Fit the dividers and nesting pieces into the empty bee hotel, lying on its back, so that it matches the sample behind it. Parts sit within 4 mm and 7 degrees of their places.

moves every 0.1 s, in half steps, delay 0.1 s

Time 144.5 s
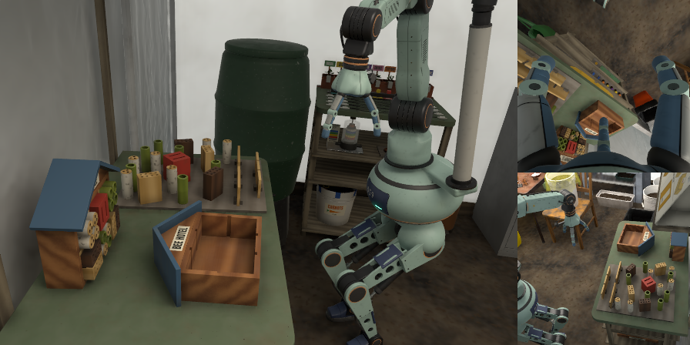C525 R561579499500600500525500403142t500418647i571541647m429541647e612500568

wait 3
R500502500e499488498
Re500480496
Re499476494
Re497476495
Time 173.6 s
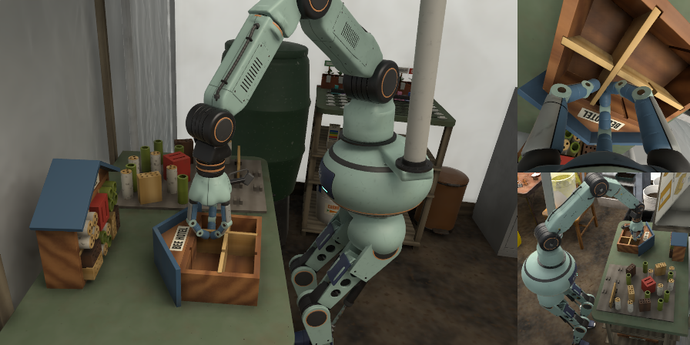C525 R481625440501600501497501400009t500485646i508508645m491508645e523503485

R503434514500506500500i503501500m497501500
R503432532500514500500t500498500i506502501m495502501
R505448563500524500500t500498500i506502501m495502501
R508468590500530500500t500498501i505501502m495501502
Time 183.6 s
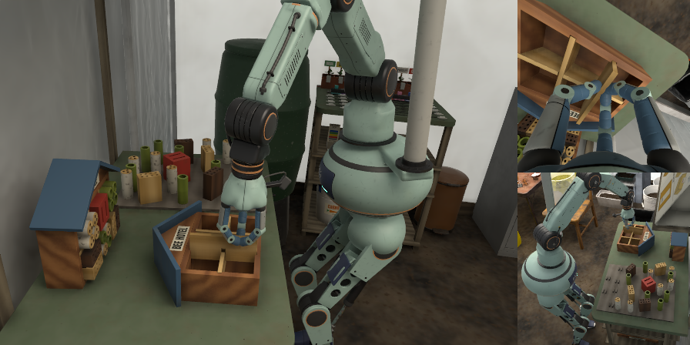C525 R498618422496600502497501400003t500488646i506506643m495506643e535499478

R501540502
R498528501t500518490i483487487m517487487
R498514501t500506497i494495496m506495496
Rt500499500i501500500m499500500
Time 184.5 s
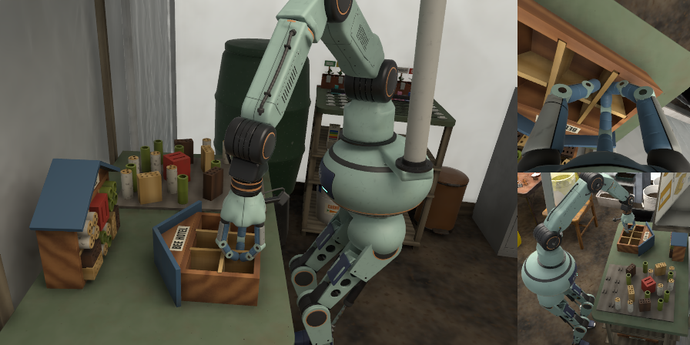C525 R498626422496600502497501400010t500485646i508509644m493509644e533503475

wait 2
R500476500m499499500
R499450503t500494500i506501500m493501500
R494434514500498500500t500482500i519508501m480508501
R486434530500494500500t500471501i529514502m470514502
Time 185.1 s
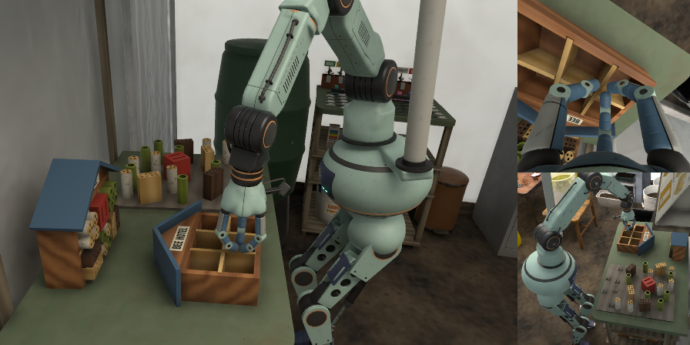C525 R498619423496600501497501400015t500482646i511509644m489509644e534500477

R473446557499490498500t500471500i529515502m471515502
R462468580501486497500t500481500m480511501
R453484593502484499500t500491500i511506500
R452494599502482499500i505502500
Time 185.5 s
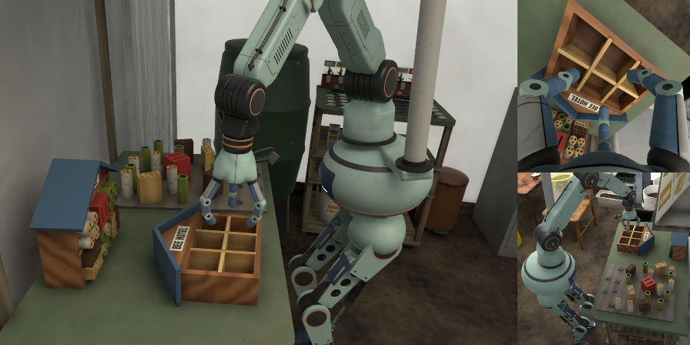C525 R491609437497600501505501400080t500451646i541524646m459524646e534491487

R453500598502482499500
R453500598500482500500t500499500m499500500
R453500598500480500500
R453500598502480499500
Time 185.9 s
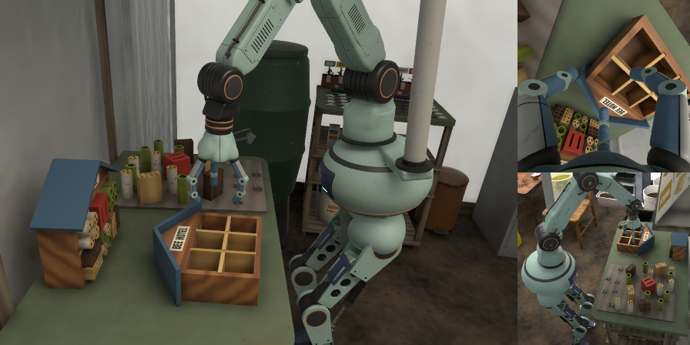C525 R481609459497600500519501402085t500449647i544525646m457525646e531487499

R453500598502480499500
R453500601502478499500
R453500601502478499500
R452500599500478500500
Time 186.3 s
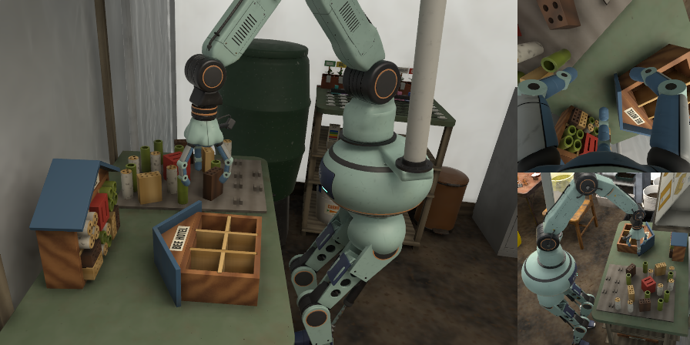C525 R471609480498600500535501406085t500449647i544525646m456525646e527485509

R452500599500478500500
R453498601502480499500
R455500597502480499500
R453500598500480500500
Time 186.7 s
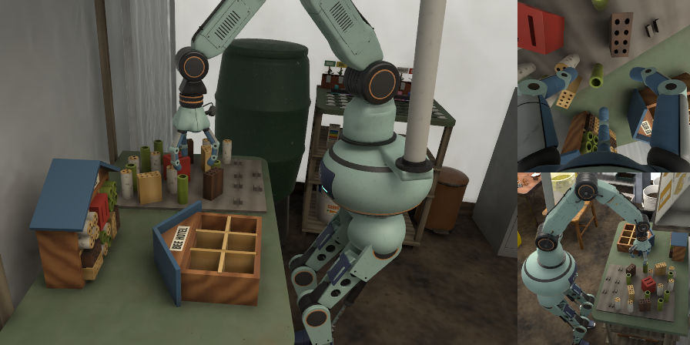C525 R461608502499600500549500413085t500449647i544525646m456525646e522486519

R453502598500482500500
R454504595503484501500
R459512586503484501500
R467522571500486500500
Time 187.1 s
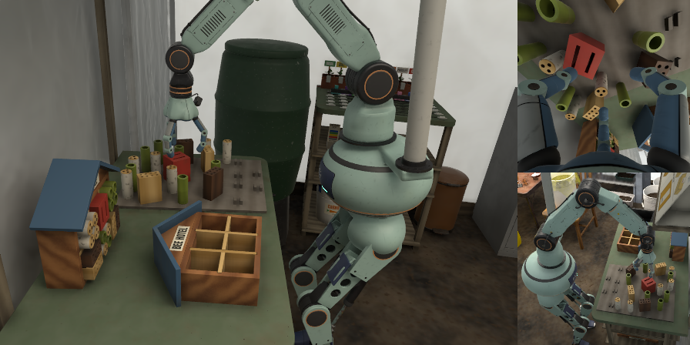C525 R451609523499600500560501420085t500449647i544525646m456525646e517489528

R480528544500490500500
R490530521500494500500
R498518505501496502500
R500506500
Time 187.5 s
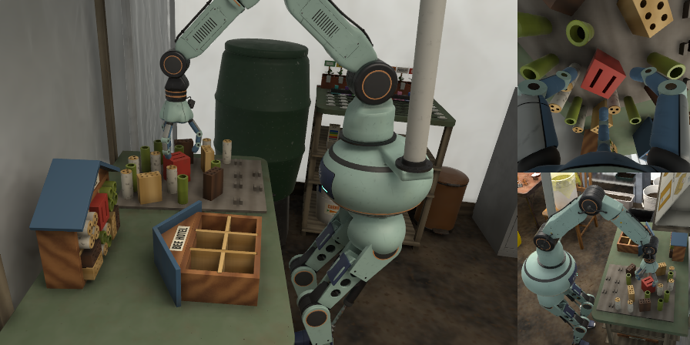C525 R447615532500600499566500425085t500449647i544525646m456525646e512494533

hold
hold
R499512498
R499524498
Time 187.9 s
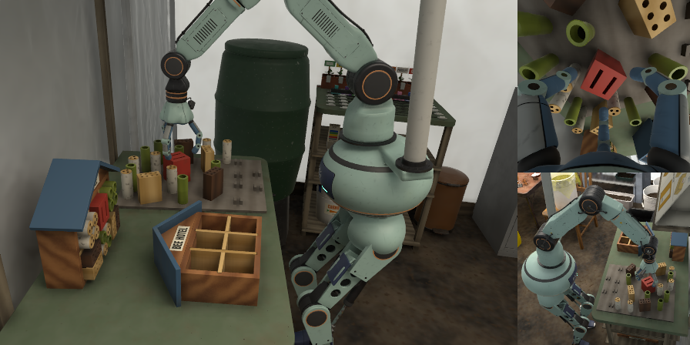C525 R447615531499600500566501425085t500449647i544525646m456525646e512495533

R500530500
R500524500500502500500
R502514499
hold
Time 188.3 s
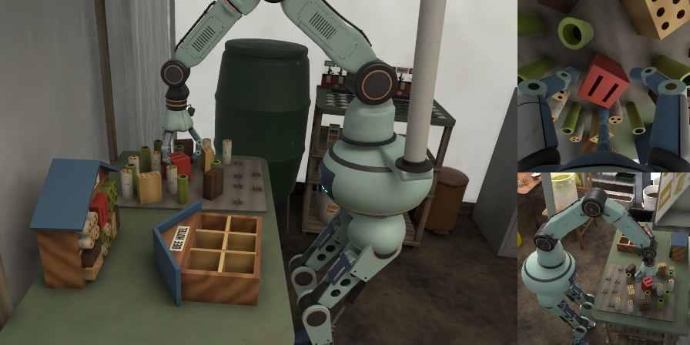C525 R447621531499600500566500425085t500449647i544525646m456525646e510497533

R500500500
Rt500505500i495498500m504497500
hold
Rt500505500i496498500m504498500
Rt500505500i496497500m504498500
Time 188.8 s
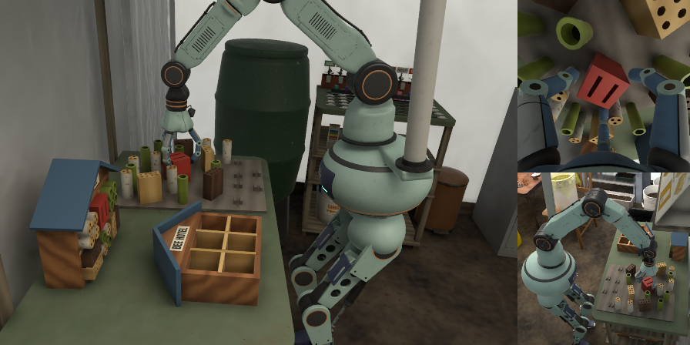C525 R447621531499600500566501425079t500452647i541524646m459523646e509498533

Rt500505500i496497500m504498500
Rt500505500i496497500m504498500
Rt500505500i496498500m504498500
Rt500505500i499500500m501500500
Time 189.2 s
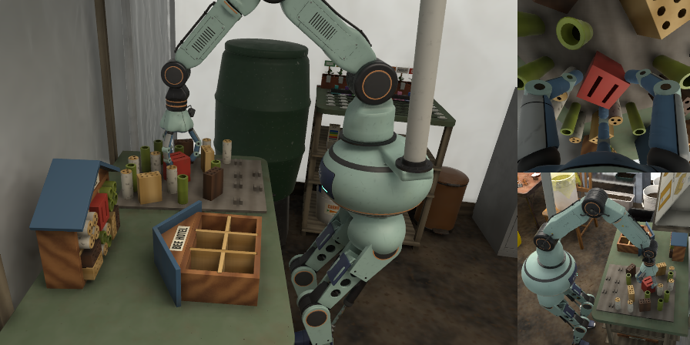C525 R447621531499600500566501425069t500458647i537521646m463521646e509498533

Rt500505500i500501500m500501500
Rt500502499i496498499m504498499
Rt500507498i489493498m511493498
Rt500511497i482489495m518489495
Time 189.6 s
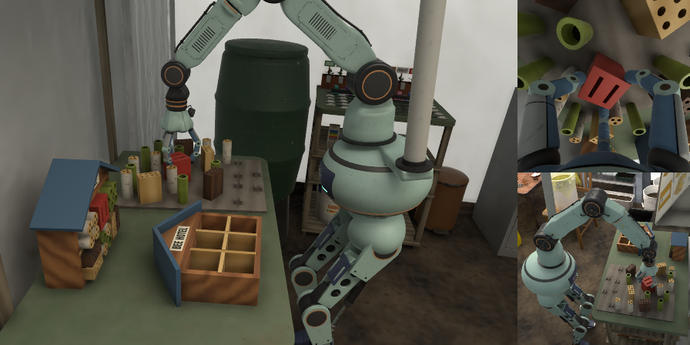C525 R447621531499600500566501425065t500462646i536521646m463521646e509498533

R500496500t500512497i482490495m519490495
R500480500t500512497i482492495
R500458500
R500432500
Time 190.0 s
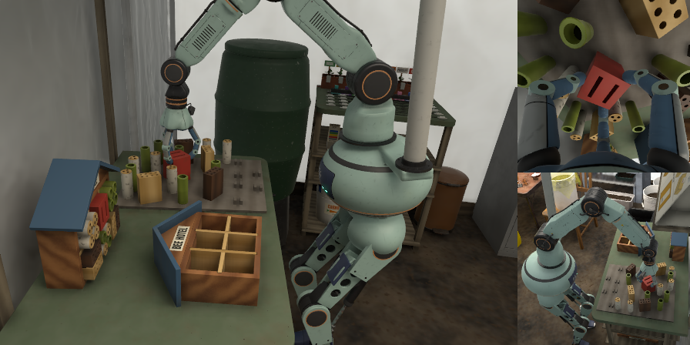C525 R447619531499600500566501425062t500463646i535519646m465519646e510497533

R499410498m518492495
R503408489
R509418473502502499500
R519442445501508497500
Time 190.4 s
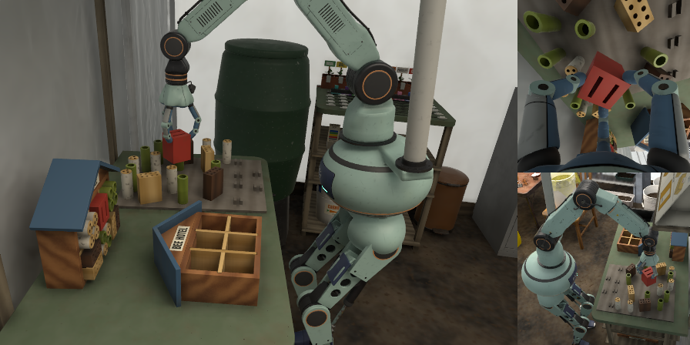C525 R448600530499600500565501424062t500463646i535519646m465520646e518488533

R528464418499516498500
R532482405500520500500
R536494399500520500500
R536498399500522500500
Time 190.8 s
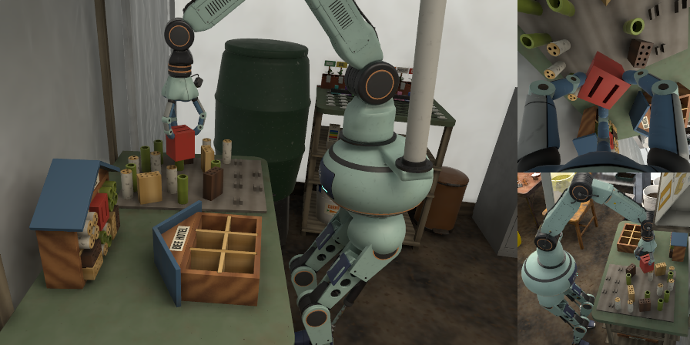C525 R454594512499600501556501417062t500463646i535519646m465520646e524483526

R536500399497524499500
R536500399497526499500
R534500400500526500500i481493495m518493495
R534500400500526500500
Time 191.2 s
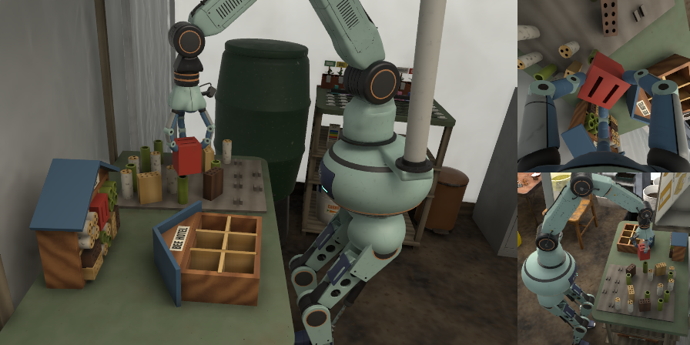C525 R461594490499600500540501408062t500463646i535519646m465520646e528482518

R535500397497526499500
R535500397497526499500
R535500401500526500500
R534498400500524500500
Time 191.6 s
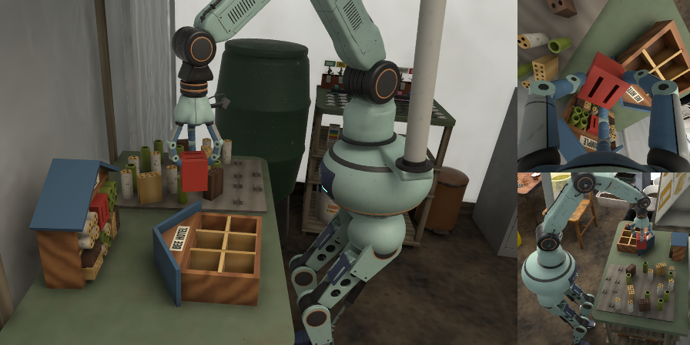C525 R469594468499600500521500402062t500464646i535520646m465520646e530483509

R536500399497524499500
R536502399497522499500
R535506401498520501500
R531516410498516501500
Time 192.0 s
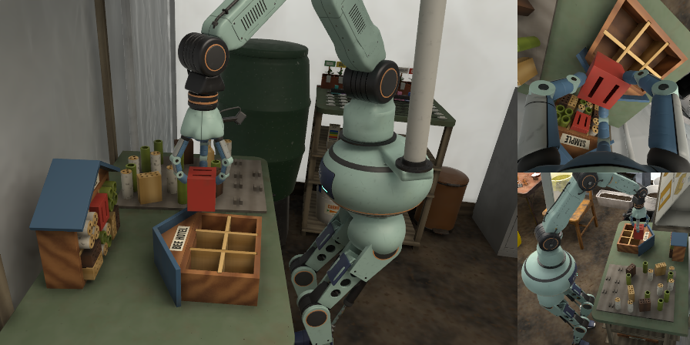C525 R476594445499600500504500400062t500464646i535520646m465520646e531487498

R526526428499512498500
R516532456
R505532479498502501500t500508498i480494495m520493495
R502526495
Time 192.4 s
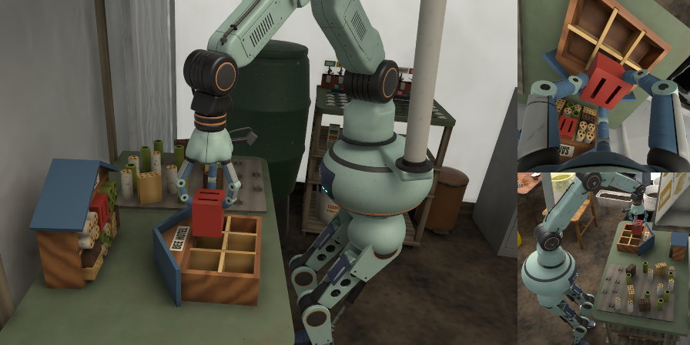C525 R481600432500600500497500400059t500467645i535519646m465520646e531493489

R500516500
Rm520494494
Rt500506498i479494494
Rm521495495
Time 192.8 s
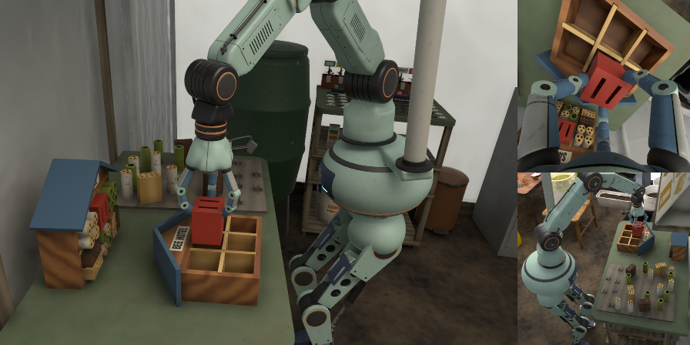C525 R481603432499600500496500400059t500467645i535519646m465520646e530495488

Ri480495494m520495495
R501500502i480496495m520496495
R501508506497500499500t500505499
R501514511494500501500
R502514508
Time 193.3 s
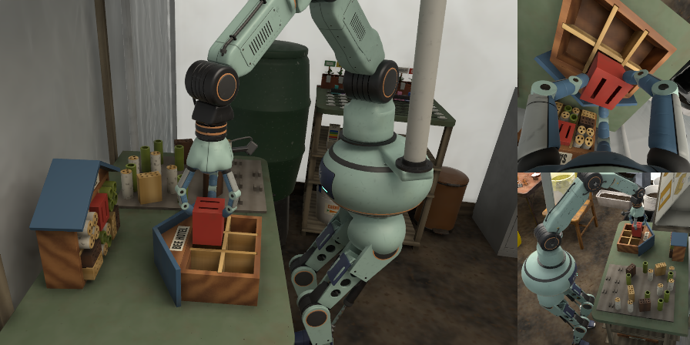C525 R481604432499600498496498400059t500467645i535520646m465520646e530494488

R502512504
R500512500t500504499i480496495
R499512498
R500508500m520496495
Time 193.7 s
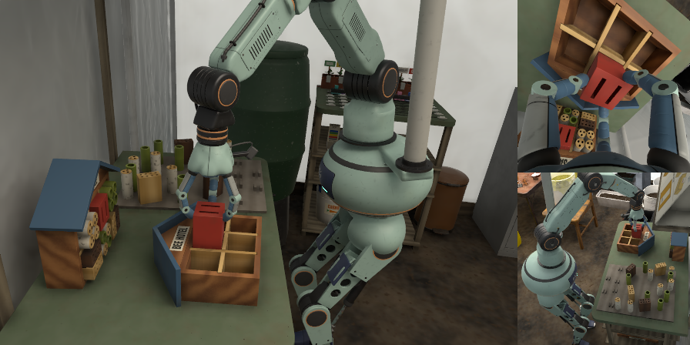C525 R481607433499600497496497400059t500467646i535520646m465520646e529494488

Ri480497495
hold
Rt500503499
R500502500
R500518500i479497495
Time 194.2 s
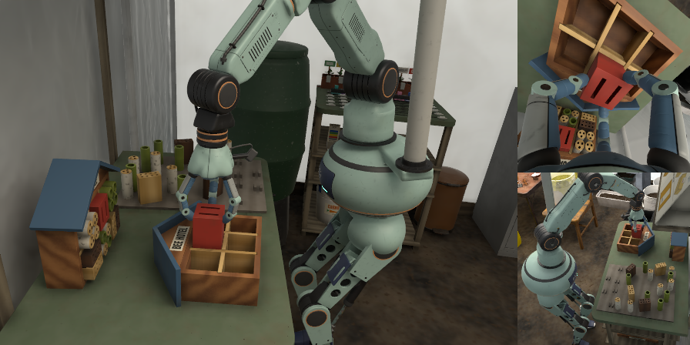C525 R481608433499600497496497400059t500467646i535520646m465520646e529495488

R500536500m521497495
R500546500
R500548500
R500540500
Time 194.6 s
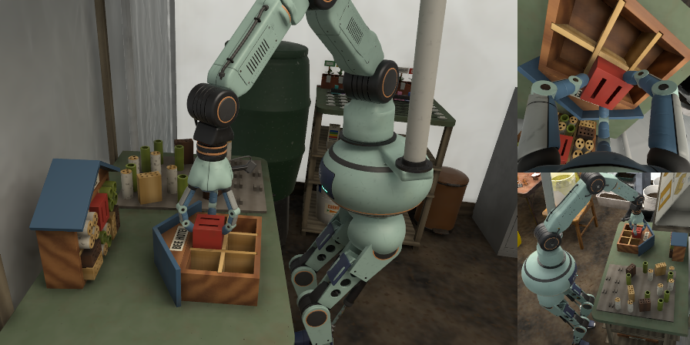C525 R481616433499600497496497400060t500467645i535520646m465521646e527498486

R500528500t500502500i485495497m515495497
R500514500t500501500i495499499m505499499
Rt500499500i501501500m499501500
Rt500497500i502502500m497502500
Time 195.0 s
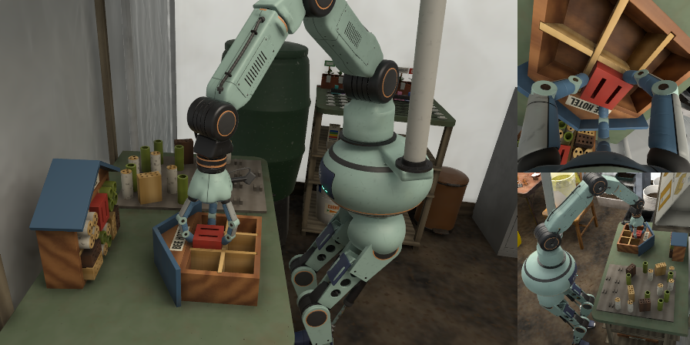C525 R481621433499600497496497400061t500467646i536520646m464520646e525502484

Rt500495500i504503500m496503500
Rt500489500i507505500m493504500
Rt500490500i505503500m495503500
Rt500492501i502501500m499501500
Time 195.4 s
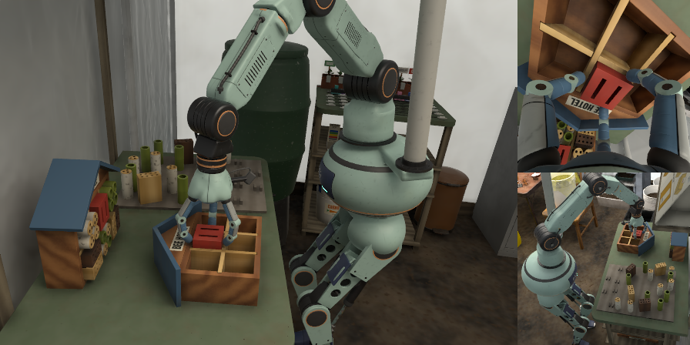C525 R481621433499600497496497400074t500459646i541524647m459524646e525502484

R500496500
R500484500i499499500m502499500
R500472500
R500468500
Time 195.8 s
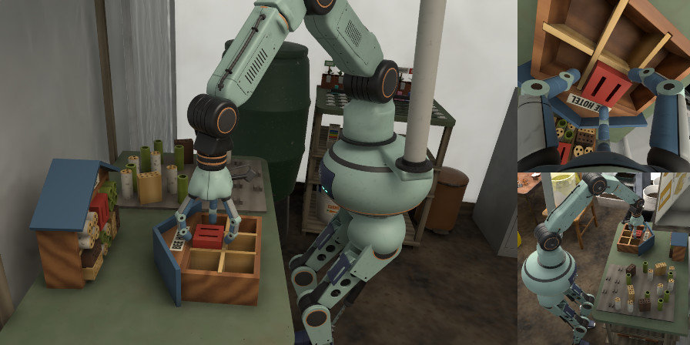C525 R481619433499600497496497400079t500453647i541524646m459524646e526501485

R500472500
R500484500
hold
hold
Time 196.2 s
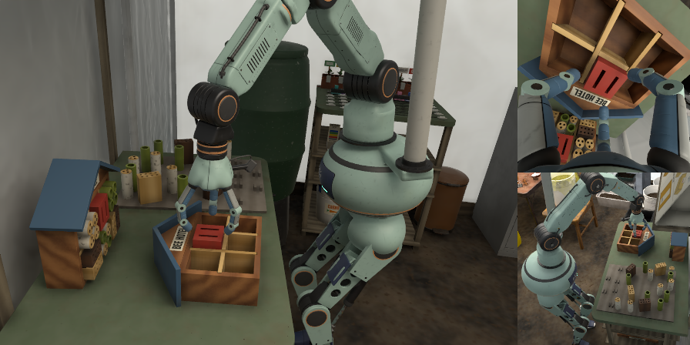C525 R481614433499600497496497400078t500453647i541523646m459524646e527498486

hold
Rt500495501i504503501m496502501
Rt500485503i514508503m486508503
Rt500474502i524514502m476514502
Rt500471499i525514499m475514499
Rt500481497i517510497m483510497
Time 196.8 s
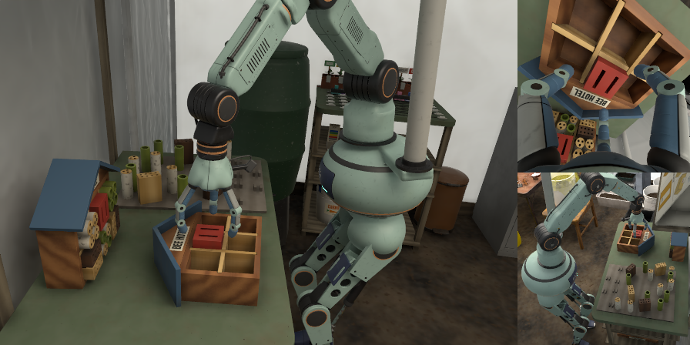C525 R481614433499600497496497400108t500438650i554531650m446531649e527498486

Rt500490497
hold
hold
R496498506t500506501i495497500m505497500
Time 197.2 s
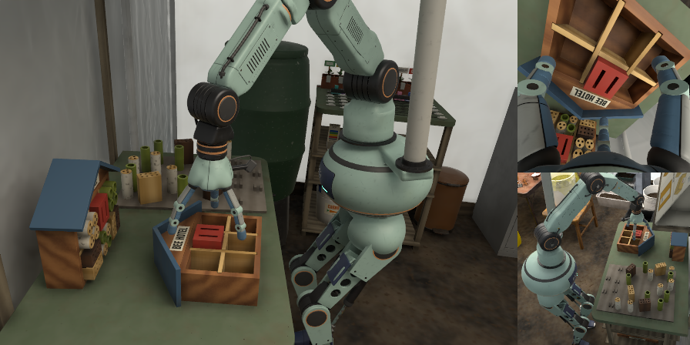C525 R481614433499600497496497400142t500418647i570541647m430541647e527498486

R493498517t500514500i490494500m510494500
R490498525i490494500m510494500
R488498529t500509499i491495499m509495499
R487496536t500505500i491495500m509494500
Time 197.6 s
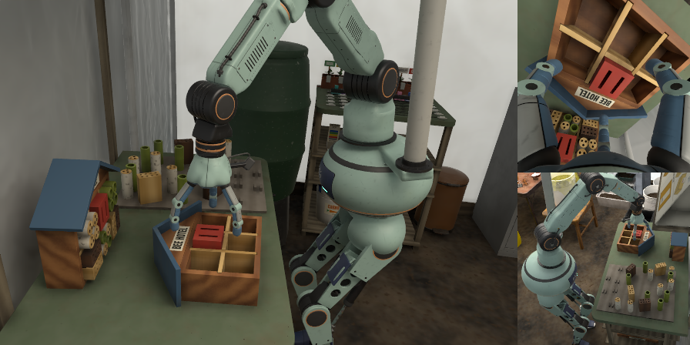C525 R480614436499600497496497400125t500430647i562535647m439535647e527497488

R483496542502502499500t500505500i490495500m510494500
R483496545t500505500i490494500m510494500
R482496548t500506500i490494500m510494500
R483494549t500507500i490494500m510494500
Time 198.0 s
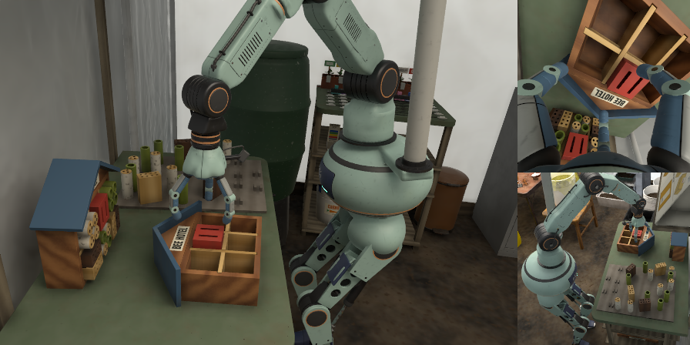C525 R477613445499600497496497400103t500437647i550529647m450529647e526495493

R482496548t500508500i490494499m510494498
R482496548t500509500i490494495m510494494
R482496548t500509500i490494491m510494491
R481496550t500509500i488493487m512494488
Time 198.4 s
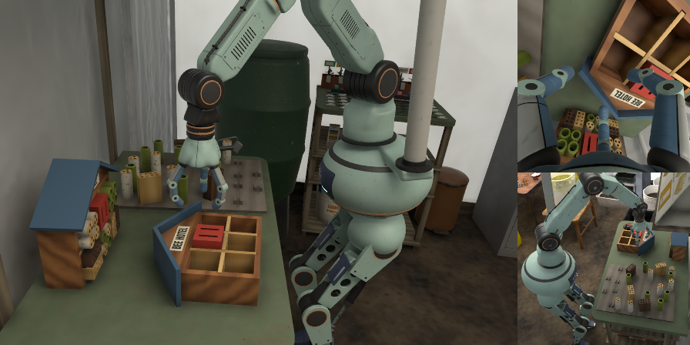C525 R473612455499600497496497400078t500446647i538522645m462521645e524493498

R482496548502500499500t500511495i490494490m510494491
R482496548t500512491i492495494m508496495
R482496548t500512488i497499498m502499498
R482496548t500513491i497499500m503499500
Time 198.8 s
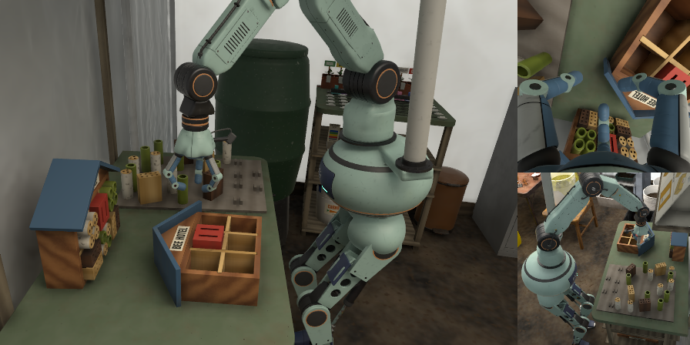C525 R469611466500600498496498400049t500460642i525514633m475514633e523491504

R482496548503500501500t500510494i498499500
R480496548t500504500m502499499
R482496548t500497503i495497498m505496498
R483498549t500497500i500499500m500499500
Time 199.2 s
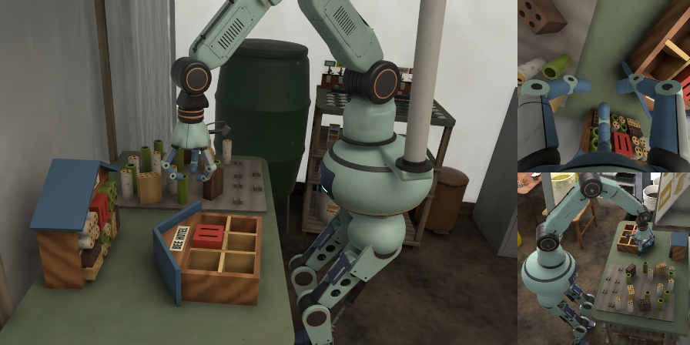C525 R465610477499600499496499400037t500472633i523513632m477514633e522490508

R483500549t500500498
R482502548t500505497
R481504546502502499500i501501501
R483508542
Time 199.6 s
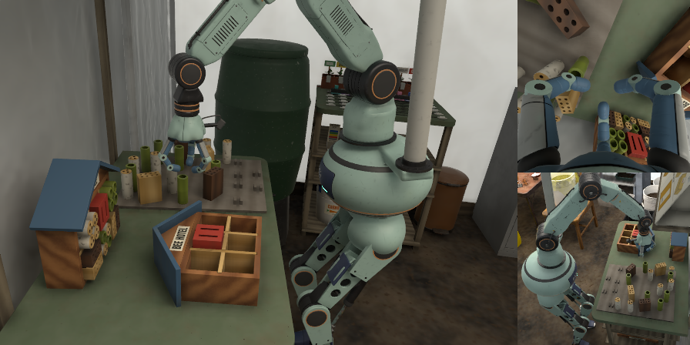C525 R461610487499600499496499400036t500471633i522512632m478512632e520489513

R485512537t500501500
R489516531
R490520525
R493522517
